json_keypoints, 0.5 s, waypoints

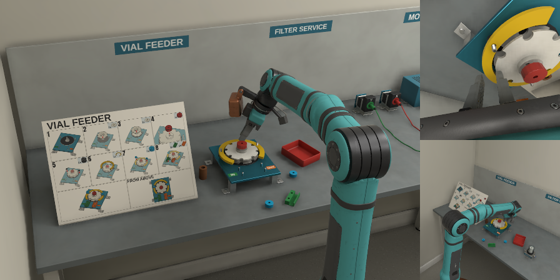R 606 -347 89, 37 19 -91, -45 89 1, 23. Camera -206 934 1012, 51 -68 -53, -79 -61 2
{"arm": {"points": [562.2, -370.2, 198.5, 616.0, -366.0, 89.3, 596.9, -327.9, 89.6]}}

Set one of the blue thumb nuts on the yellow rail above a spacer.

{"arm": {"points": [527.3, -336.4, 252.3, 584.4, -343.9, 142.3, 552.8, -288.7, 140.5]}}
